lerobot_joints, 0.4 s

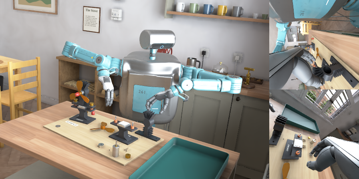R joints 144 58 -119 124 86 -55 44, 499 -200 192, 0 -1 -100, 91 42 0, 27, tips 15 26 124, 21 68 125, 4 67 125. L joints 106 55 -92 136 86 -34 -53, 430 50 150, 62 -35 -71, 50 86 1, 64, tips 15 -8 124, 21 -86 125, 4 -87 125. Torso joints 199. Base. Camera 1917 53 707, -95 -8 -29, -10 99 7
{"right_j1.pos": 144.4, "right_j2.pos": 58.0, "right_j3.pos": -119.5, "right_j4.pos": 124.3, "right_j5.pos": 86.0, "right_j6.pos": -55.4, "right_j7.pos": 43.8, "right_grip.pos": 28, "right_thumb_x.pos": 14.9, "right_thumb_y.pos": 25.9, "right_thumb_z.pos": 124.4, "right_index_x.pos": 20.9, "right_index_y.pos": 68.3, "right_index_z.pos": 125.1, "right_middle_x.pos": 4.2, "right_middle_y.pos": 67.4, "right_middle_z.pos": 125.1, "left_j1.pos": 105.6, "left_j2.pos": 55.3, "left_j3.pos": -92.0, "left_j4.pos": 135.6, "left_j5.pos": 85.8, "left_j6.pos": -33.9, "left_j7.pos": -53.1, "left_grip.pos": 66, "left_thumb_x.pos": 15.2, "left_thumb_y.pos": -7.5, "left_thumb_z.pos": 124.2, "left_index_x.pos": 21.0, "left_index_y.pos": -85.6, "left_index_z.pos": 125.5, "left_middle_x.pos": 4.2, "left_middle_y.pos": -86.6, "left_middle_z.pos": 125.4, "t1.pos": 199.4, "forward.pos": 0.0, "left.pos": 0.0, "turn_left.pos": 0.0}

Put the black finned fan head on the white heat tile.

{"right_j1.pos": 144.4, "right_j2.pos": 57.9, "right_j3.pos": -119.5, "right_j4.pos": 124.3, "right_j5.pos": 85.9, "right_j6.pos": -55.4, "right_j7.pos": 43.8, "right_grip.pos": 28, "right_thumb_x.pos": 14.8, "right_thumb_y.pos": 26.0, "right_thumb_z.pos": 124.4, "right_index_x.pos": 20.9, "right_index_y.pos": 68.4, "right_index_z.pos": 125.1, "right_middle_x.pos": 4.2, "right_middle_y.pos": 67.3, "right_middle_z.pos": 125.1, "left_j1.pos": 103.9, "left_j2.pos": 54.9, "left_j3.pos": -92.9, "left_j4.pos": 134.7, "left_j5.pos": 84.0, "left_j6.pos": -33.0, "left_j7.pos": -53.8, "left_grip.pos": 62, "left_thumb_x.pos": 15.2, "left_thumb_y.pos": -9.0, "left_thumb_z.pos": 124.7, "left_index_x.pos": 21.0, "left_index_y.pos": -83.8, "left_index_z.pos": 125.5, "left_middle_x.pos": 4.2, "left_middle_y.pos": -84.3, "left_middle_z.pos": 125.2, "t1.pos": 199.4, "forward.pos": 0.0, "left.pos": 0.0, "turn_left.pos": 0.0}
